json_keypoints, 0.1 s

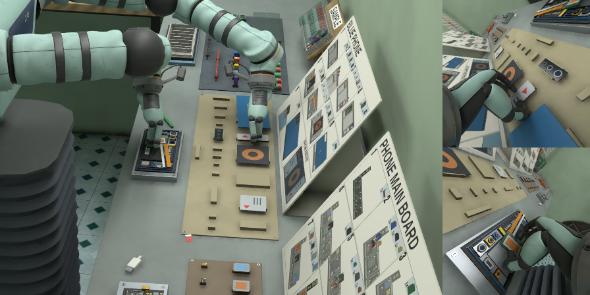R 377 26 19, 1 -2 -100, 17 -99 2, 20, tips 14 16 91, 14 61 92, 6 37 56. L 593 100 7, 0 1 -100, -3 100 1, 12, tips 14 -22 91, 15 -56 92, 5 -37 56. Base. Camera 530 -1356 853, -1 86 -52, 100 4 5
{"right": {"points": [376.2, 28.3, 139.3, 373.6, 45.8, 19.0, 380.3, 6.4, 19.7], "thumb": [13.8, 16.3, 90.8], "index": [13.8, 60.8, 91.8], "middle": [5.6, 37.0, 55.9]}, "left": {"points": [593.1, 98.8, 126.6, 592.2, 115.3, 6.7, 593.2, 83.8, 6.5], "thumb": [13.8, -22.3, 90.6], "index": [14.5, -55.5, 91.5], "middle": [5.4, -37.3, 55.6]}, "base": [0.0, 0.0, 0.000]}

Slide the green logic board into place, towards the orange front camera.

{"right": {"points": [376.3, 29.1, 141.9, 374.9, 39.3, 21.7, 379.1, 14.4, 22.2], "thumb": [14.3, 22.8, 88.7], "index": [14.8, 53.6, 89.5], "middle": [5.6, 37.0, 54.2]}, "left": {"points": [593.2, 99.0, 125.6, 592.4, 109.7, 5.7, 593.1, 89.7, 5.6], "thumb": [13.6, -24.7, 89.4], "index": [15.3, -50.8, 89.8], "middle": [5.4, -37.4, 55.6]}}
